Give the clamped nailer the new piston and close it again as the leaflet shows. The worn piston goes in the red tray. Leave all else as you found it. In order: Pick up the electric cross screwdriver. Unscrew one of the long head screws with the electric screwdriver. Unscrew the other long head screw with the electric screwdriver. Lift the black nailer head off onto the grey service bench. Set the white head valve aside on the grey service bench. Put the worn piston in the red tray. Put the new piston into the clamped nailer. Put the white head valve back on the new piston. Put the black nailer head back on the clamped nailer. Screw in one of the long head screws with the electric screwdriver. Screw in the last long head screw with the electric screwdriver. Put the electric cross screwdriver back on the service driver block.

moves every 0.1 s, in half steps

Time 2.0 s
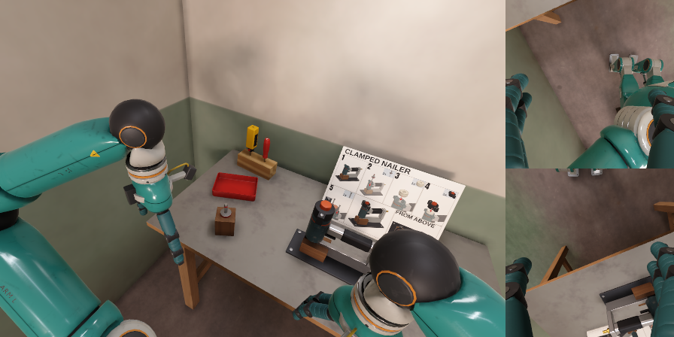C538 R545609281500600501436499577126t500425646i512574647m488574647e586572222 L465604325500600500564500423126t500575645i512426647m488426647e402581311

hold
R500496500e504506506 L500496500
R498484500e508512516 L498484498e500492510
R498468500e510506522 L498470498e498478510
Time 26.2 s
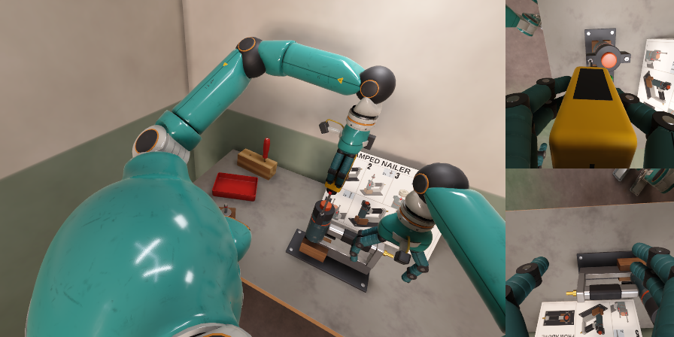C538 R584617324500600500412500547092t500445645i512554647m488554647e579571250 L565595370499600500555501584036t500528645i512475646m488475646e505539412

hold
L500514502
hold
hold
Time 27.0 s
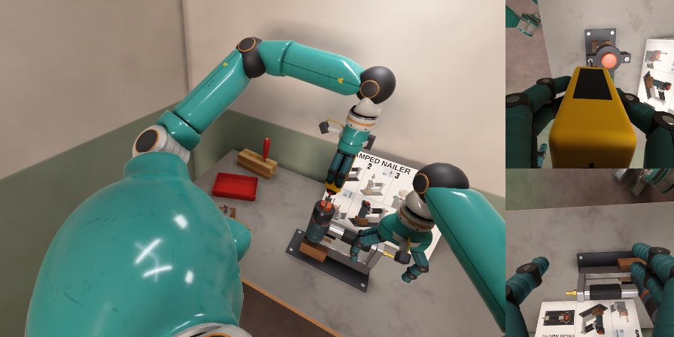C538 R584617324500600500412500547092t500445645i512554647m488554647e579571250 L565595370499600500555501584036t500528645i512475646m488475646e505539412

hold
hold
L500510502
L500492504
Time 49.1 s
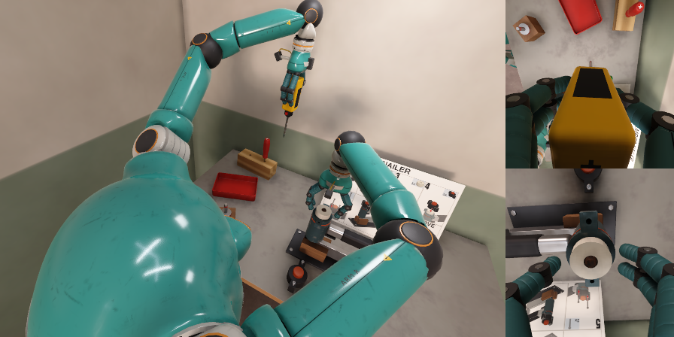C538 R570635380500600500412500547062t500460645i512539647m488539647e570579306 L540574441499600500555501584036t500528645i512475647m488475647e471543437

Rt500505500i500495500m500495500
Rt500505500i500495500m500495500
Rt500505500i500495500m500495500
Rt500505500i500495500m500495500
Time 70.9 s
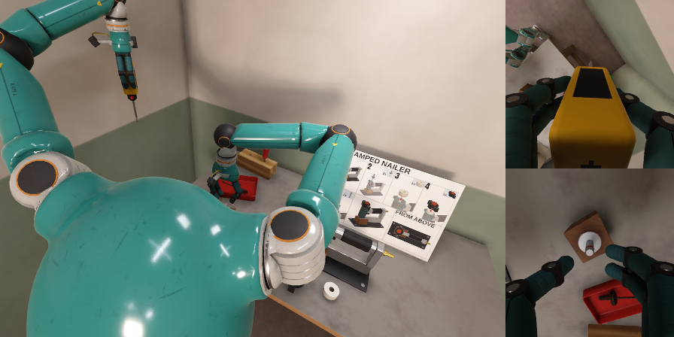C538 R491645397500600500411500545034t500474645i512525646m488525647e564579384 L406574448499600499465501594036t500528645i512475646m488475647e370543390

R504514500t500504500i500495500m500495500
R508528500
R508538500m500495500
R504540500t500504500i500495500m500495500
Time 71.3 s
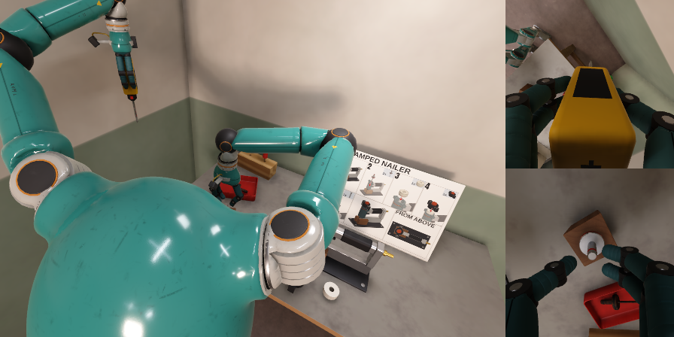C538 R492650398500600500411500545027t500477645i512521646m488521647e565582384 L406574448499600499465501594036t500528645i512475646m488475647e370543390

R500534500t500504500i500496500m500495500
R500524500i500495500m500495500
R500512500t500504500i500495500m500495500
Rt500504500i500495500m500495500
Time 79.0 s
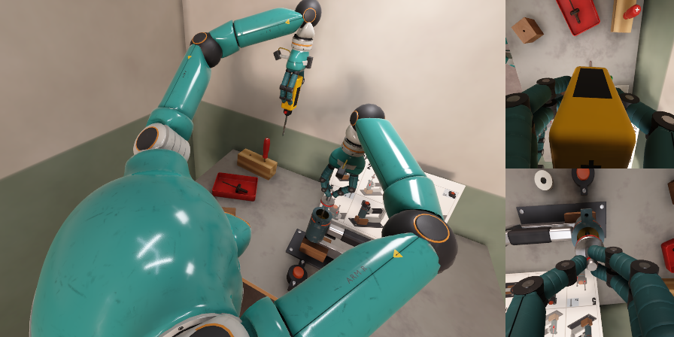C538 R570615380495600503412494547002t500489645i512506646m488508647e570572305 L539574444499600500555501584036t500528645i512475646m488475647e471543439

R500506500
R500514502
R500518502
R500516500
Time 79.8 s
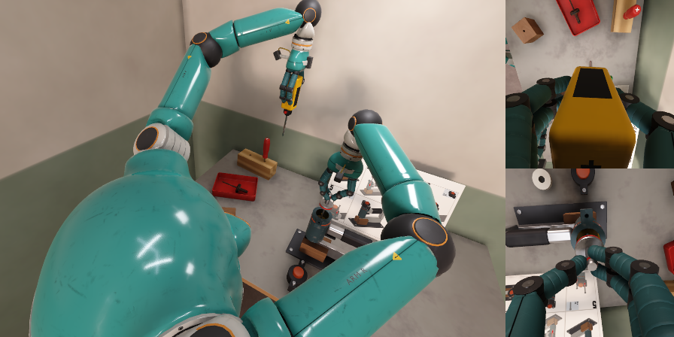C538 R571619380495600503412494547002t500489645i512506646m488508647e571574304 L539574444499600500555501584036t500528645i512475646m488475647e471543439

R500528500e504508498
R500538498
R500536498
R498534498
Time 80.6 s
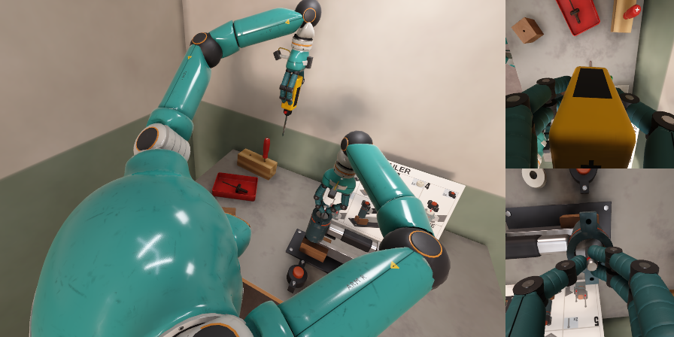C538 R571634380495600503412494547002t500489645i512506646m488508647e572581303 L539574444499600500555501584036t500528645i512475646m488475647e471543439

R500522500
R500512500
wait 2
Rt500503499i500498499m500496499
Rt500499500i500499500m500499500
Rt500498500i500502500m500502500
Rt500497500i500503500m500503500
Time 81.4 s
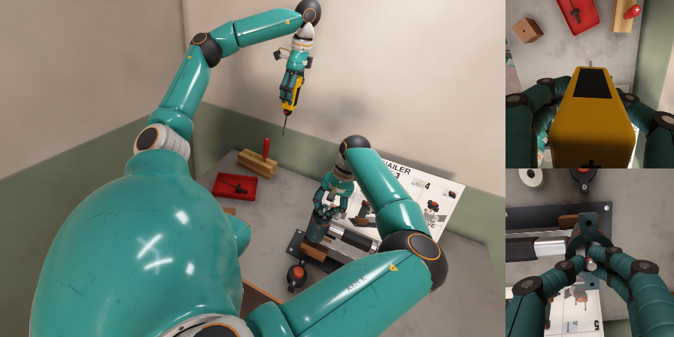C538 R571636380495600503412494547003t500488645i512506646m488508647e573583303 L539574444499600500555501584036t500528645i512475646m488475647e471543439

Rt500497500i500505500m500504500
R500498500t500492500i500512500m500510500
Rt500490500i500518500m500515499
Rt500492500i500513500m500511499
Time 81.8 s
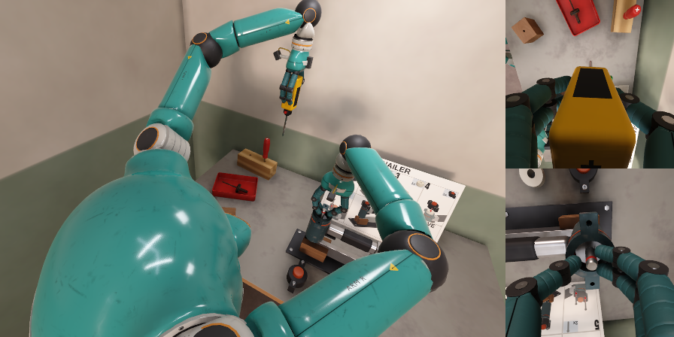C538 R571636380495600503412494547015t500482645i512514646m488515647e573583303 L539574444499600500555501584036t500528645i512475646m488475647e471543439

Ri500507500m500506500
Ri500501500 Lt500477493i500521492
R500492500t500493500i500506500m500507500
R500474500t500485500i500515500m500515500
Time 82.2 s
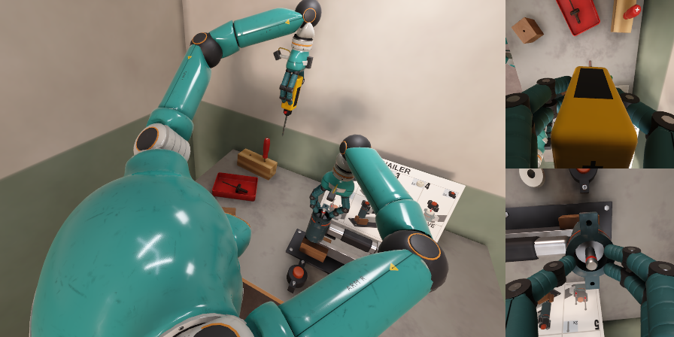C538 R571636380495600503412494547031t500476645i512523646m488523647e573583303 L539574444499600500555501584036t500528645i512475646m488475646e471543439

R500458496t500478500i500522500m500522500
R502452486
R506462470498498500500e508474476
R514490448498498498500e520486452
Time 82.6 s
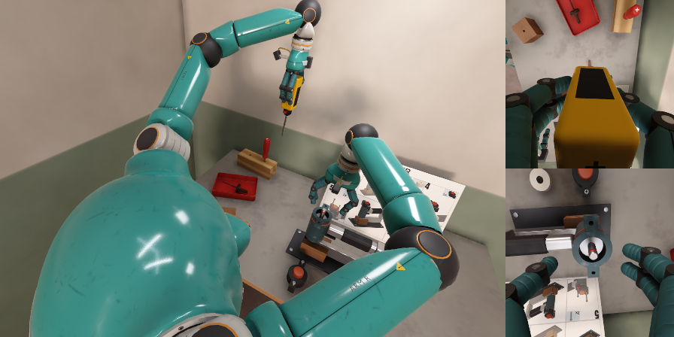C538 R571626377495600503412494547073t500455645i512544647m488544647e573578301 L539574444499600500555501584036t500528645i512475646m488475646e471543439

R520516426498500498500
R522532410498500498500
R522536406498500496500
R522546408
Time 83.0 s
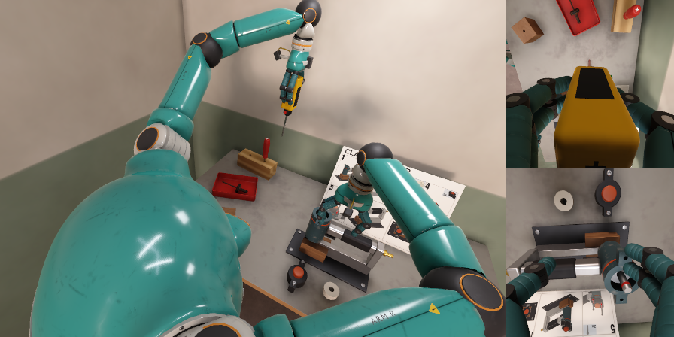C538 R576632359498600502412497547075t500453645i512546646m488546647e580580284 L539574444499600500555501584036t500528645i512475646m488475646e471543439

R520556416496500498500
R518572428e508528434
R512584444498500498500
R508594462
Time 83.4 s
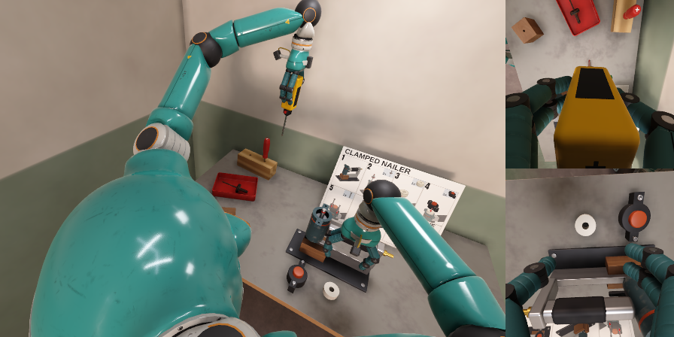C538 R580646343500600500412500547076t500453645i512546646m488546647e582587269 L539574444499600500555501584036t500528645i512475646m488475646e471543439

R504598478
R502596490
R500584498
R498558500
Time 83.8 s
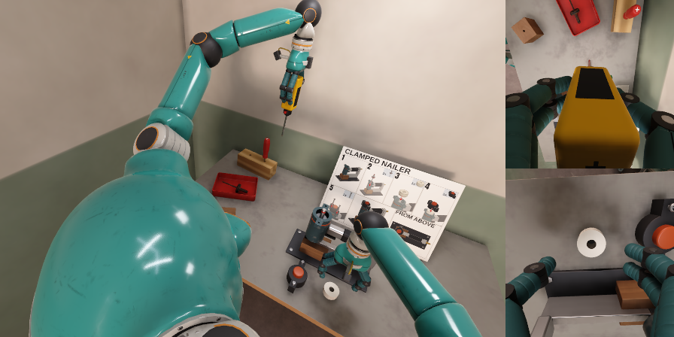C538 R581665340499600500412500547076t500453645i512546646m488546647e582598267 L539574444499600500555501584036t500528645i512475646m488475646e471543439

R500534500
R500514500
hold
hold
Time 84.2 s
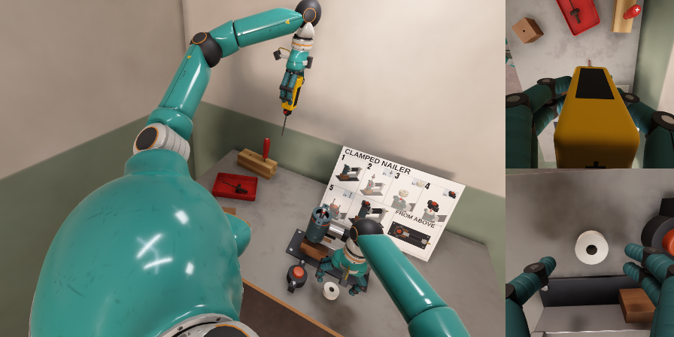C538 R581671341500600500412500547076t500453645i512546646m488546647e581600267 L539574444499600500555501584036t500528645i512475646m488475646e471543439

R500514500t500506500i500495500m500495500 Lt500476491i500519493
R498528502
R498540500i500495500m500495500
R500540500t500505500i500495500m500495500e498516504
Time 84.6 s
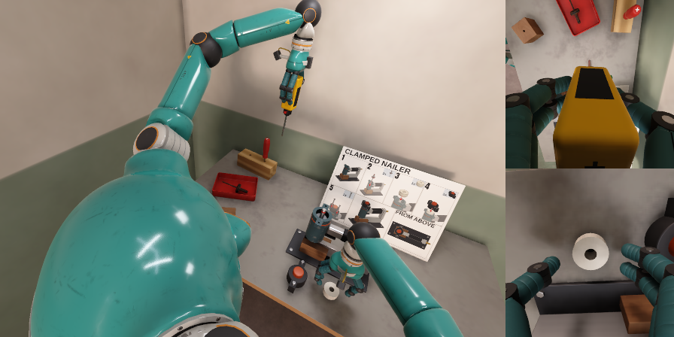C538 R581676341500600500412500547066t500459645i512542646m488541647e581603268 L539574444499600500555501584036t500528645i512475646m488475646e471543439

R500534500t500505500i500495500m500495500e498512504
R500522500t500505500i500495500m500495500
R500512500t500505500i500495500m500495500
Rt500505500i500495500m500495500
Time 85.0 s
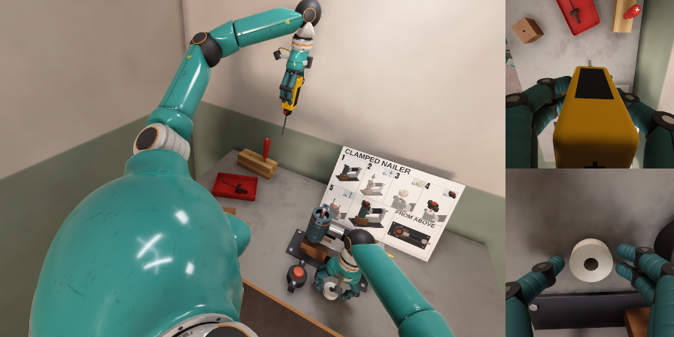C538 R580682341500600500412500547056t500464645i512536646m488536647e581606268 L539574444499600500555501584036t500528645i512475646m488475646e471543439

Rt500505500i500495500m500495500
Rt500505500i500495500m500495500
Rt500505500i500495500m500495500
Rt500505500i500495500m500495500
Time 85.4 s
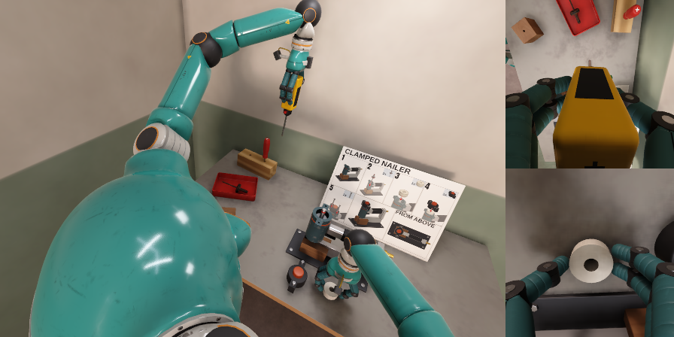C538 R581682341500600500412500547046t500469645i512532646m488532647e581606268 L539574444499600500555501584036t500528645i512475646m488475646e471543439

Rt500505500i500495500m500495500
Rt500499500i500495500m500499500
Rt500504499i500497499m500496499
Rt500513496i500491498m500490497
Rt500523492i500486495m500483495
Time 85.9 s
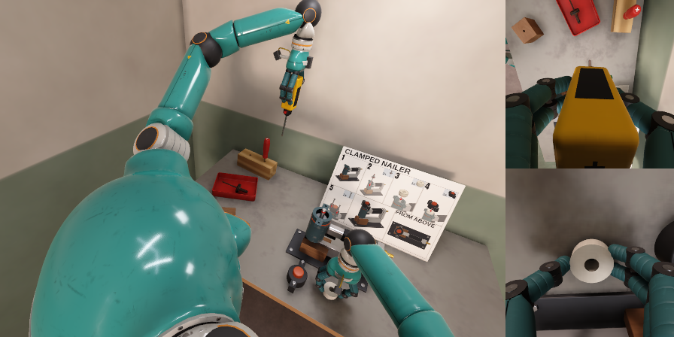C538 R581682341500600500412500547039t500472645i512527646m488528646e581606268 L539574444499600500555501584036t500528645i512475646m488475646e471543439

Rt500525491i500483495m500482495
R500496500i500482495m500481495
R500478500
R500452500
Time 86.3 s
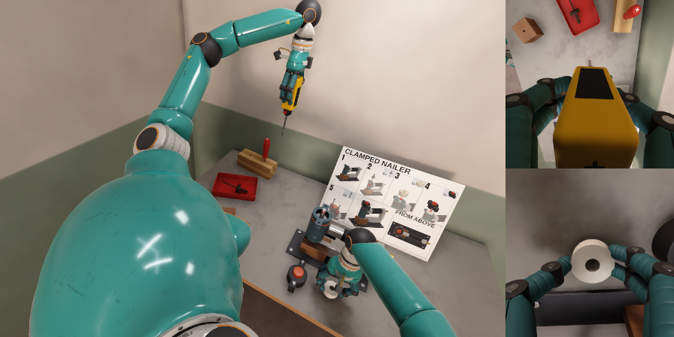C538 R581679341500600500412500547037t500474645i512527646m488528646e581605268 L539574444499600500555501584036t500528645i512475646m488475646e471543439

R500422500
R500400500
R500390502
R500390506e504436502
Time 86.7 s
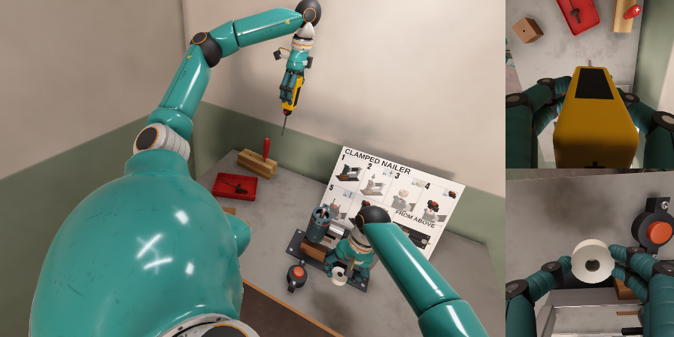C538 R580657341500600500412500547037t500474645i512527646m488528646e582595266 L539574444499600500555501584036t500528645i512475646m488475646e471543439

R496392518
R492396534
R488408554
R484420570
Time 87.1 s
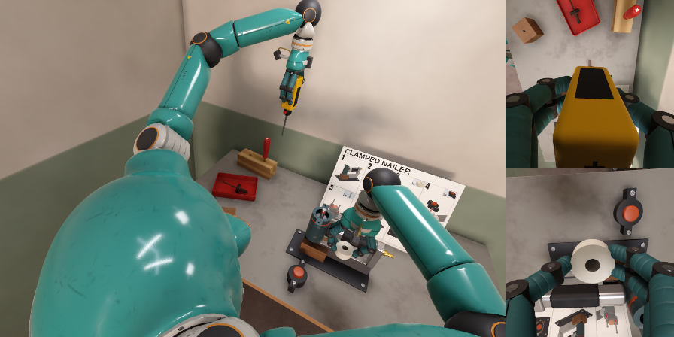C538 R578636350500600500412500547037t500474645i512527646m488528646e582583273 L539574444499600500555501584036t500528645i512475646m488475646e471543439

R480434584
R476444592
R476454596e468470596
R476462594e460472594
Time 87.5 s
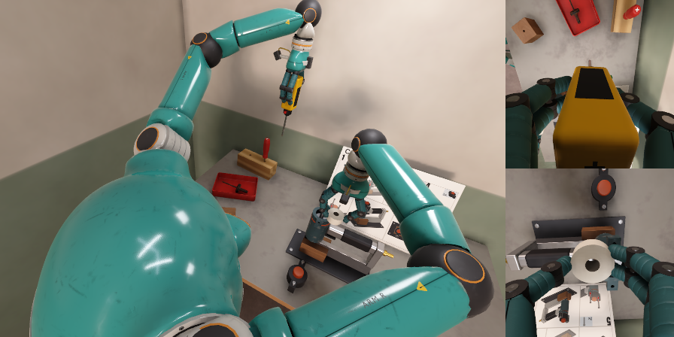C538 R573625369499600500412499547037t500474645i512527646m488528646e577576293 L539574444499600500555501584036t500528645i512475646m488475646e471543439

R480480578
R486498556
R494518530502500500500
R498524512
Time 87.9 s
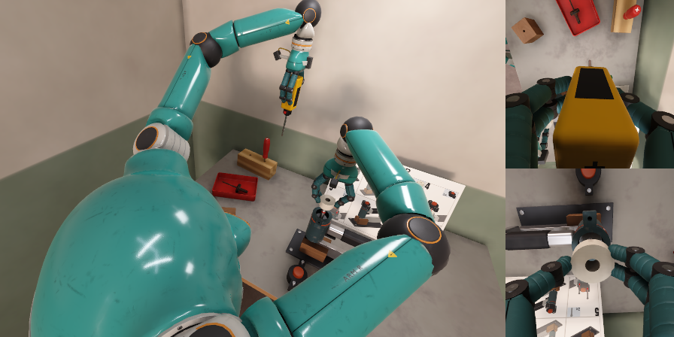C538 R571625380499600500412499547037t500474645i512527646m488528646e570576305 L539574444499600500555501584036t500528645i512475646m488475646e471543439

R500518502
hold
hold
hold
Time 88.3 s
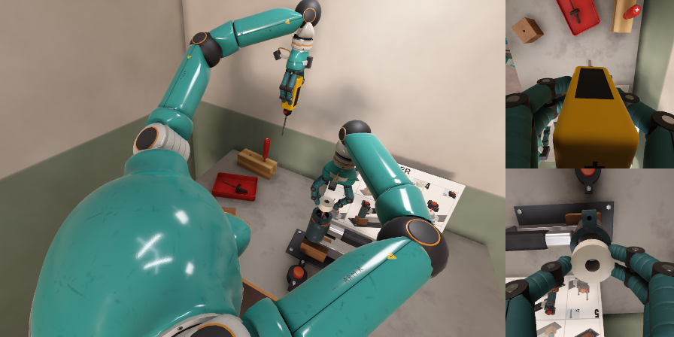C538 R570627380499600500412499547037t500474645i512527646m488528646e571577305 L539574444499600500555501584036t500528645i512475646m488475646e471543439

R500510498502500500500
R500522498
R502532498
R500532500
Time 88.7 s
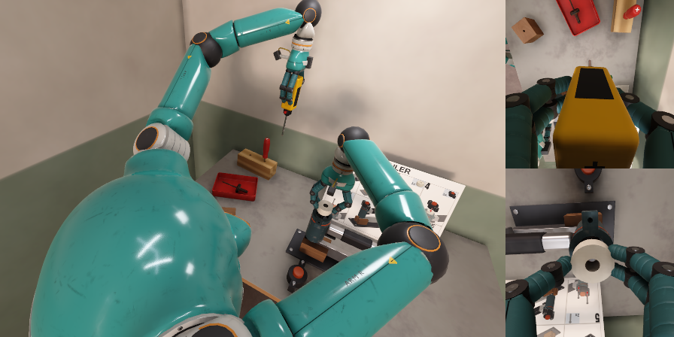C538 R571631380499600501412499547037t500474645i512527646m488528646e571579305 L539574444499600500555501584036t500528645i512475646m488475646e471543439

R500526500
R500516498
R500508498
hold
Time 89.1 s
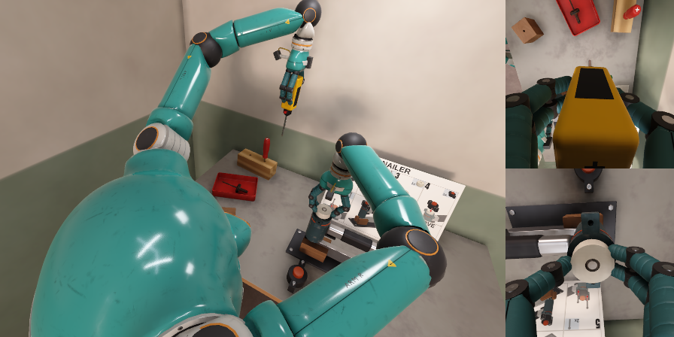C538 R571635380499600501412499547037t500474645i512527646m488528646e572582304 L539574444499600500555501584036t500528645i512475646m488475646e471543439

hold
R500506500
R500510500
hold
R498502500
hold
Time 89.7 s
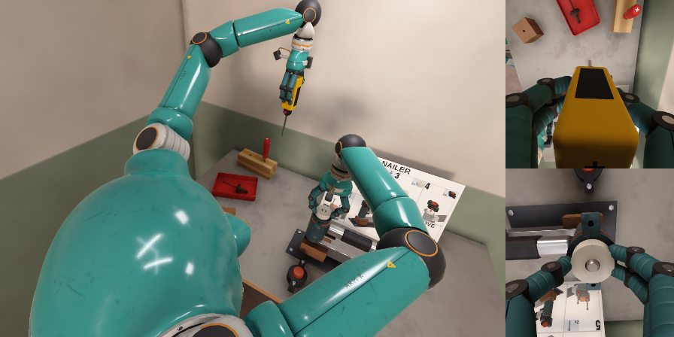C538 R571636380499600501412499547037t500474645i512527646m488528646e572582304 L539574444499600500555501584036t500528645i512475646m488475646e471543439

hold
R500502500 Lt500475491i500519494m500518495
Rt500517494i500487496m500486496
Rt500506499i500495499m500495499
R500500500t500499500i500501500m500501500
Rt500498500i500502500m500502500
Rt500497500i500503500m500503500
Rt500496500i500504500m500504500
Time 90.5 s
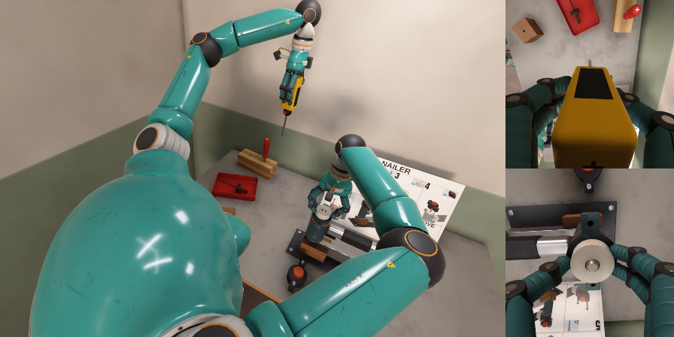C538 R571636380499600501412499547042t500471645i512529646m488530647e572582304 L539574444499600500555501584036t500528645i512475646m488475647e471543439

Rt500489500i500511500m500510500
Ri500509500
Rm500506500
R500498500t500498500i500502500m500502500
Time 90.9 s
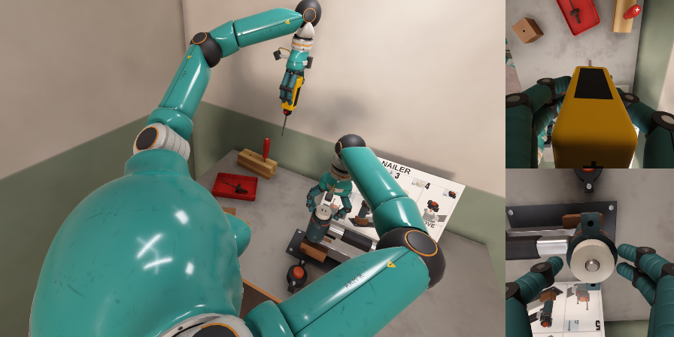C538 R571636380499600501412499547060t500462645i512538646m488538647e572582304 L539574444499600500555501584036t500528645i512475646m488475647e471543439

R500482500t500491500i500509500m500508500
R500464500t500485500i500515500m500515500
R496456492e500470492
R490458482t500491500i500509500
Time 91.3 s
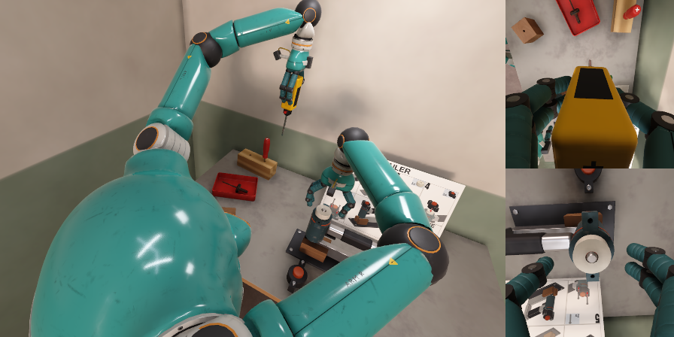C538 R571631380499600501412499547080t500451645i512548647m488548647e572579304 L539574444499600500555501584036t500528645i512475646m488475647e471543439

R480484462
R466516442500502500500
R460540426498502500500
R456548422498502500500
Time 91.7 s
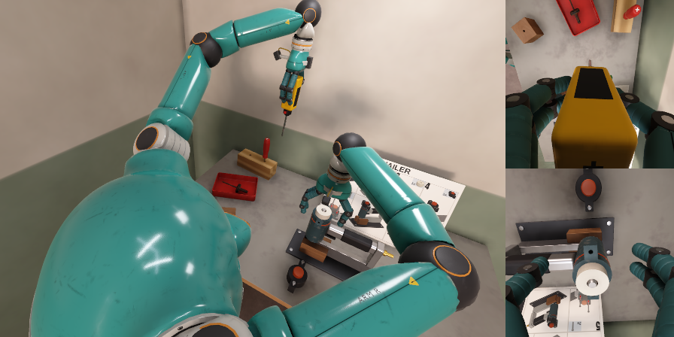C538 R564632368500600501412500547092t500445645i512554647m488553647e576579294 L539574444499600500555501584036t500528645i512475646m488475647e471543439

R458562424e522526442
R462574434
R470588448
R480594466
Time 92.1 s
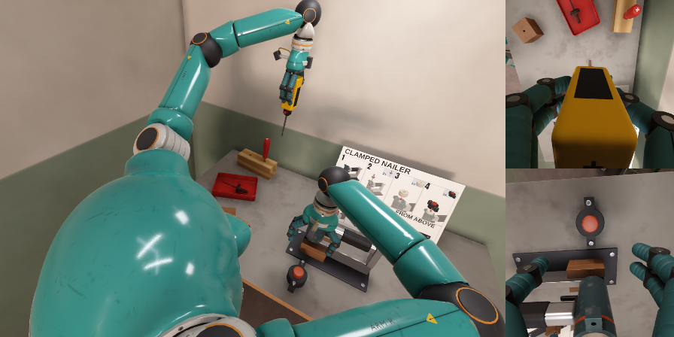C538 R556647354501600501412500548092t500445645i512554647m488553647e580587283 L539574444499600500555501584036t500528645i512475646m488475647e471543439

R488598480498502502500
R494594492
R498574498500500500500
R500548500
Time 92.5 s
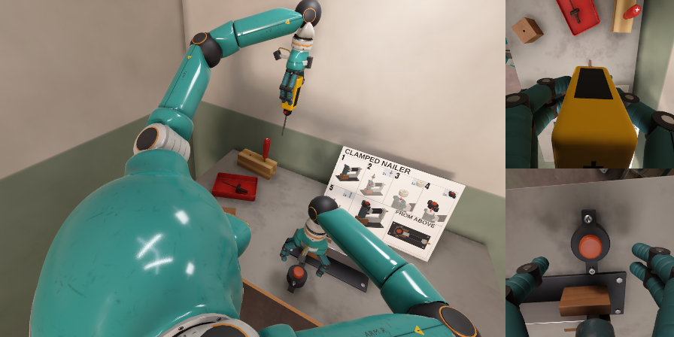C538 R555665352500600500413500549092t500445645i512554647m488553647e580598282 L539574444499600500555501584036t500528645i512475646m488475647e471543439

R500524500
hold
hold
hold
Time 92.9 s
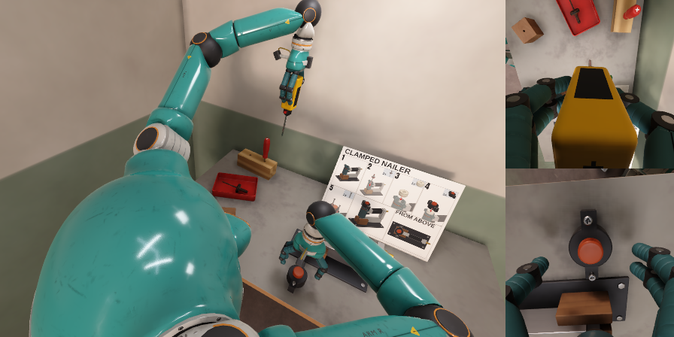C538 R555670352500600500413500548092t500445645i512554647m488553647e580600282 L539574444499600500555501584036t500528645i512475646m488475647e471543439

R500516500t500508500i500495500m500495500
R498532500e498512504
R498544498i500495500m500495500
R500546500t500501500i500495500m500495500
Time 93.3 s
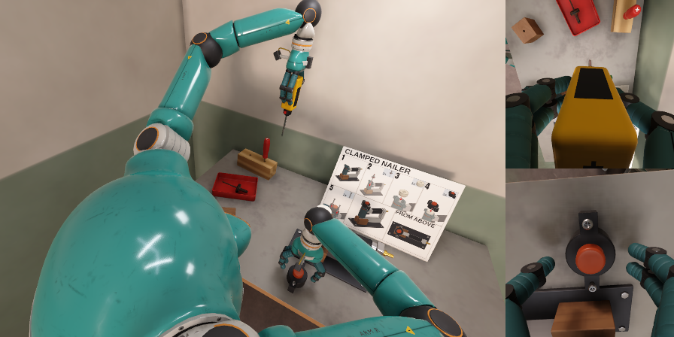C538 R555677352500600500413500549080t500452645i512549647m488549647e580603282 L539574444499600500555501584036t500528645i512475646m488475647e471543439

R498540500i500495500m500495500
R500526500t500500501i500495500m500495500
R500514498t500502500i500495500m500495500
Rt500503500i500495500m500495500
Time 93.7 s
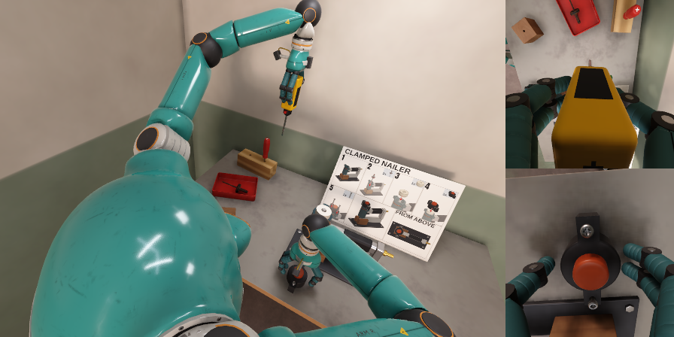C538 R555682352500600500413500549075t500452646i512544647m488544647e579607283 L539574444499600500555501584036t500528645i512475646m488475647e471543439

Rt500503500i500495500m500495500
Rt500504500i500495500m500495500
Ri500495500m500495500
Rt500504500i500495500m500495500
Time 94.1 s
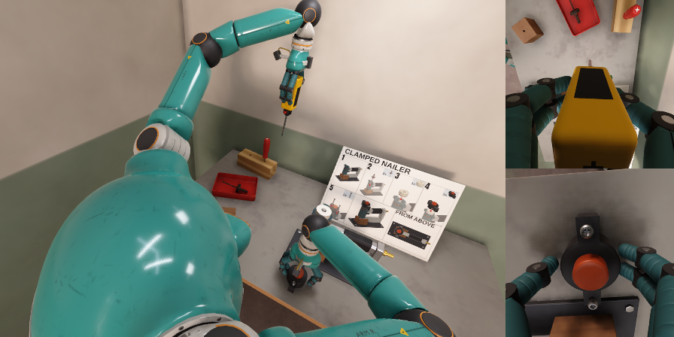C538 R555682352500600500413500548065t500457646i512538647m488538647e579607283 L539574444499600500555501584036t500528645i512475646m488475647e471543439

Rt500505500i500495500m500495500
Rt500505500i500495500m500495500
Rt500505500i500495500m500501500
Rt500501500i500495500m500501500
Rt500506499m500495499
Rt500515497i500489498m500487498
Rt500524494i500483496m500481496
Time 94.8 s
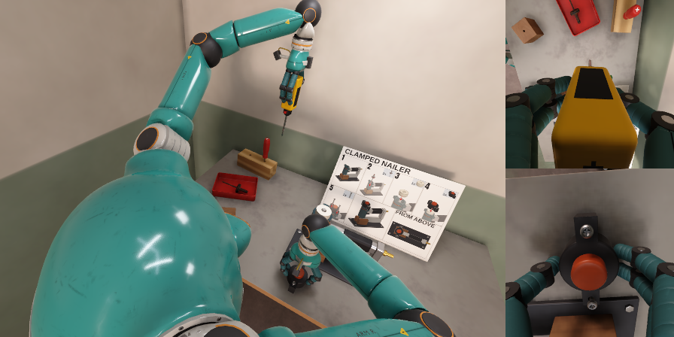C538 R555682352500600500413500548056t500461646i512533647m488534646e579607283 L539574444499600500555501584036t500528645i512475646m488475647e471543439

Rt500525494i500481495m500481496
Rt500526494i500480495m500480496
hold
hold
R500476500 Li500518494m500518494
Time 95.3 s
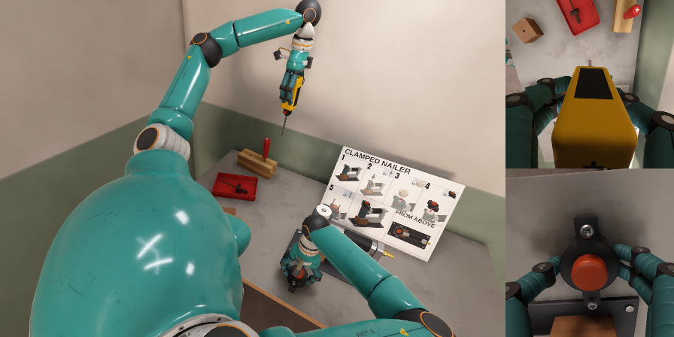C538 R555682351500600500413500549053t500463645i512533646m488533647e579607283 L539574444499600500555501584036t500528645i512475646m488475647e471543439

R500450500
R500418502
R500398500
R502386500
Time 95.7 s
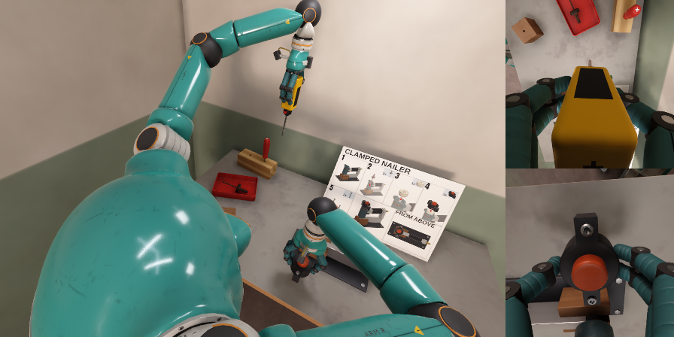C538 R555663352500600501412500548053t500463645i512533646m488533647e580598282 L539574444499600500555501584036t500528645i512475646m488475647e471543439

R502388500e502430498
R500386500e500428500
R502388502e498432502
R506392512
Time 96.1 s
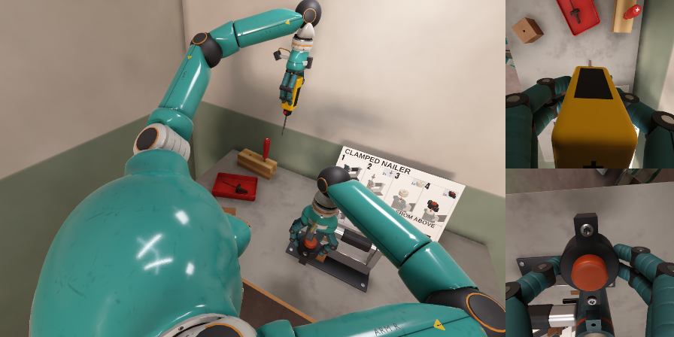C538 R555642352500600500412500548053t500463645i512533646m488533647e581583281 L539574444499600500555501584036t500528645i512475646m488475647e471543439

R516394526
R528414550
R540438574
R548462590500498500500
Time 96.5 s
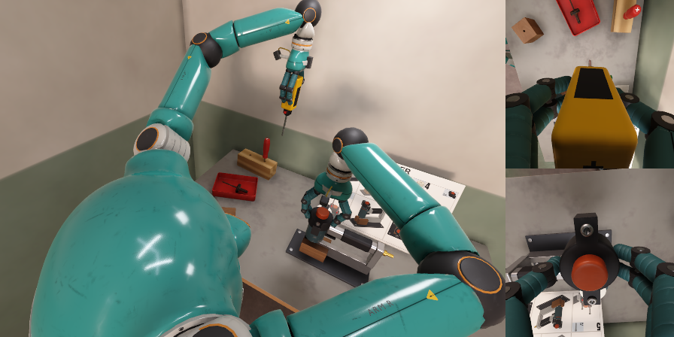C538 R562622364499600500412499548053t500463645i512533646m488533647e577574289 L539574444499600500555501584036t500528645i512475646m488475647e471543439

R550484592
R544504580
R532518560
R520526534
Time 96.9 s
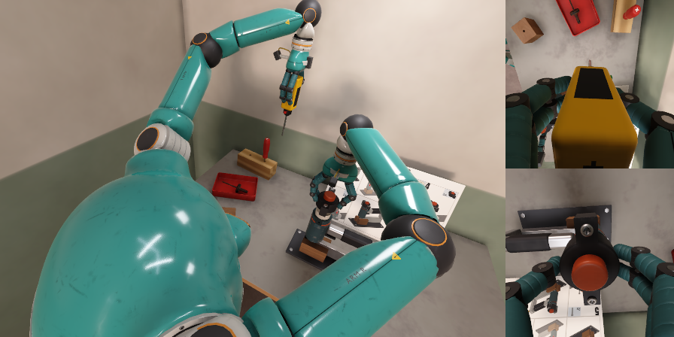C538 R570623379499600500412499548053t500463645i512533646m488533647e571575304 L539574444499600500555501584036t500528645i512475646m488475647e471543439

R508528512
R502518502e500504500
R500506500e498496498
hold
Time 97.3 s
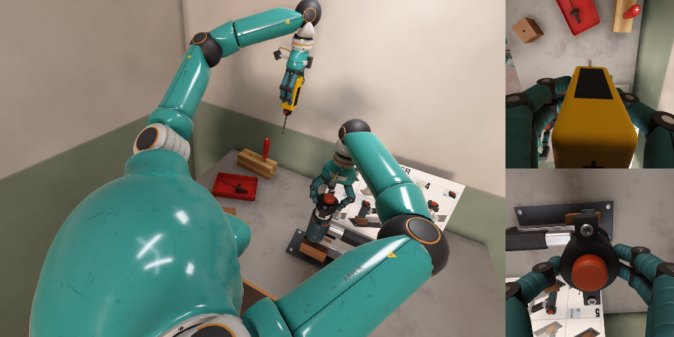C538 R570626380500600500412499548053t500463645i512533646m488533647e570576306 L539574444499600500555501584036t500528645i512475646m488475647e471543439

hold
hold
hold
hold
hold
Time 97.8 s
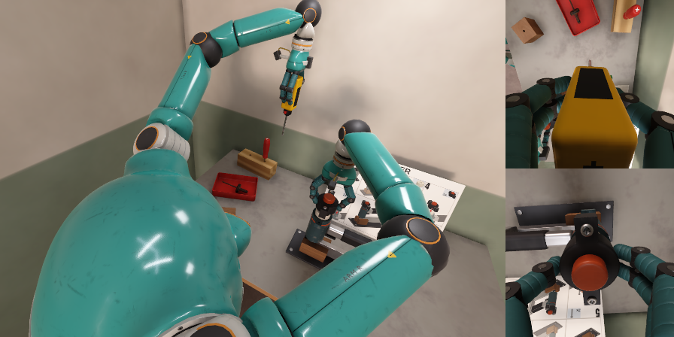C538 R570627380500600500412499548053t500463645i512533646m488533647e570576306 L539574444499600500555501584036t500528645i512475646m488475647e471543439

R498502498502500500500
R498506498504500500500
R498512498
R498516498
